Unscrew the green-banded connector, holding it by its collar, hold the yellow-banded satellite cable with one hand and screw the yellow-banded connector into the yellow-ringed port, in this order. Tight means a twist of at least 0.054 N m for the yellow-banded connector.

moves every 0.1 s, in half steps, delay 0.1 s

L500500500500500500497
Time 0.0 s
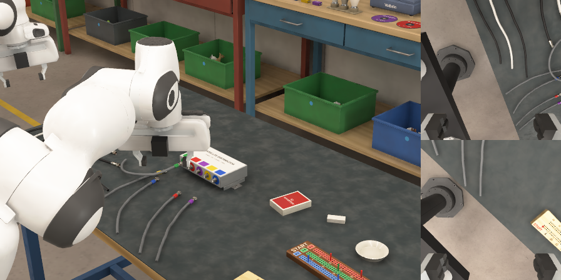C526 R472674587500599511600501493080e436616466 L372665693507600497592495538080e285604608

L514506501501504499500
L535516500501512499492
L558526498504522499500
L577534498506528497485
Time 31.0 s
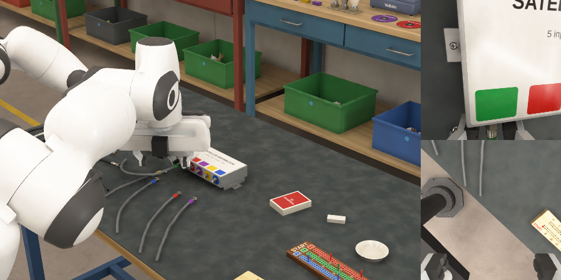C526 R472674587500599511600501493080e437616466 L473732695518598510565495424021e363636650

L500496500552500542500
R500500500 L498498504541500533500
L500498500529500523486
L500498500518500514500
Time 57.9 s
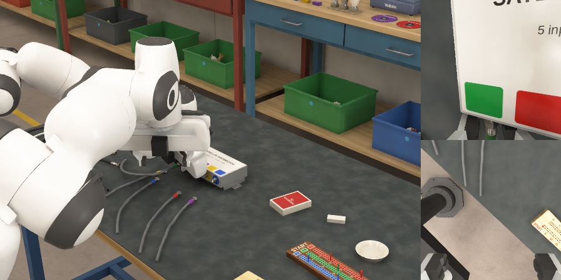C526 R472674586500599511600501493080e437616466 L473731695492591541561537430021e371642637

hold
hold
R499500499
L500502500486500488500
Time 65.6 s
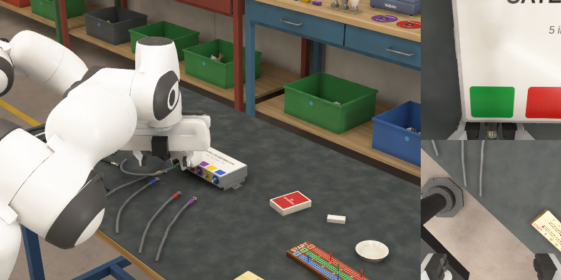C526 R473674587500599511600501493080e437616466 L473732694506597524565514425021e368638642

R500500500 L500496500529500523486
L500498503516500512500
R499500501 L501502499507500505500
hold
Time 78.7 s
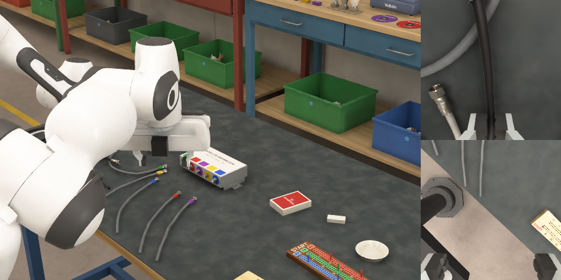C526 R472674587500599511600501493080e437616466 L404736726503600497431500427006e333617661

L501502499
hold
hold
hold
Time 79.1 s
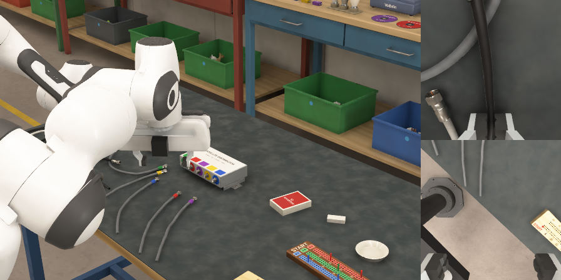C526 R472674587500599511600501493080e437616466 L404736726503600497431500427006e333617661

L500500500500500500513
hold
hold
hold
hold
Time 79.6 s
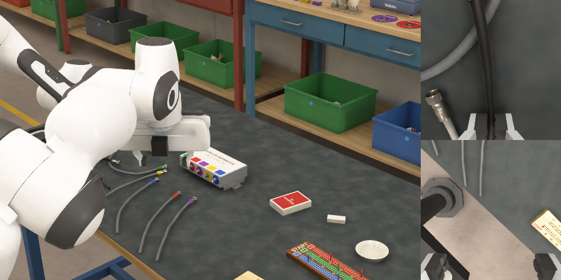C526 R472674587500599511600501493080e437616466 L404736726503600497431500427019e333617661

hold
hold
hold
L501478499
L504454496
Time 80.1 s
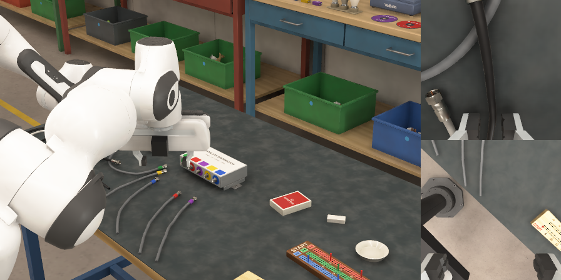C526 R472674587500599511600501493080e437616466 L404735726503600497431500427019e332617660

L513432491
L523430484500496500500
L538448476501478499500
L551470473501460499500
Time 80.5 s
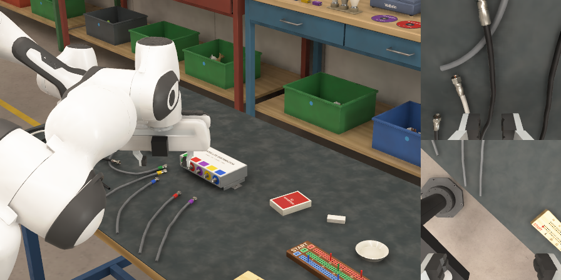C526 R472674586500599511600501493080e437616466 L409721723504600499437501422019e330612654

L558490469500452497500
L565496465502450496500
L570498461502450496500
L571500462500452494500
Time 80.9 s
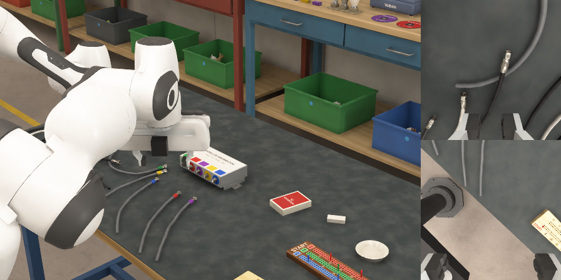C526 R472674587500599511600501493080e437616466 L423719715507600501471503404019e335614652

L570498463500452494500
L571496462500452494500
L571498459499452493500
L568500462500450492500
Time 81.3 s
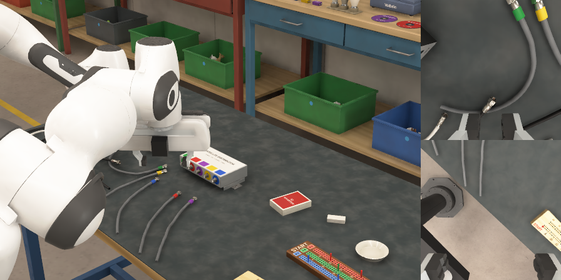C526 R472674587500599511600501493080e437616466 L439719707510599504510503401019e342617650

L567500463499450493500
L564500463499454493500
L557504470499464493500
L548510472499476496500
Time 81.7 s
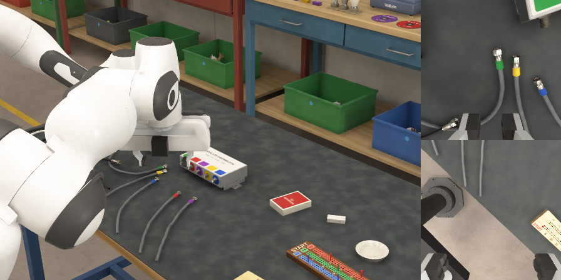C526 R472674587500599511600501493080e437616466 L453719699513599507544501410019e349620648

L539516478500488497500
L531520480
L517512489
hold
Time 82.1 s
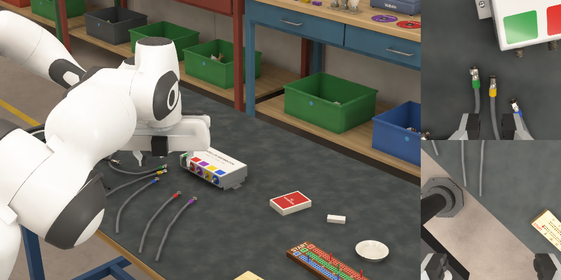C526 R472674587500599511600501493080e437616466 L460722695514599508549500413019e353624648

hold
hold
L507512502500502500497
L517522506
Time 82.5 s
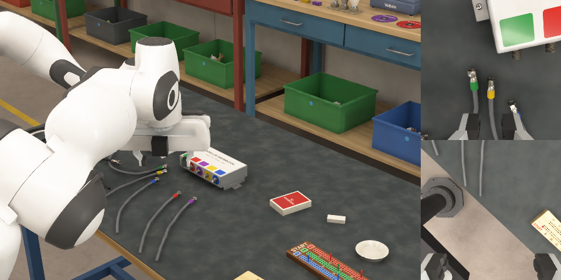C526 R472674586500599511600501493080e437616466 L460723695514599508548500412019e354625648

L524530508
L527530508
L524534505
L517540506
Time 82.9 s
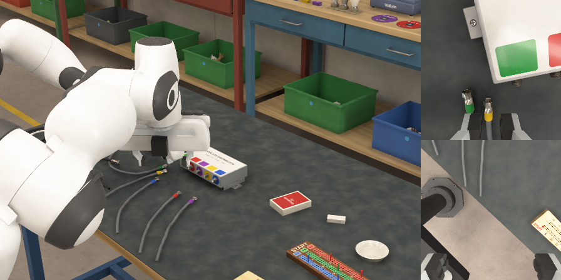C526 R472674587500599511600501493080e437616466 L465730697514599508548500412016e359631650

L510536505
L504530502
L503520500
L501514501
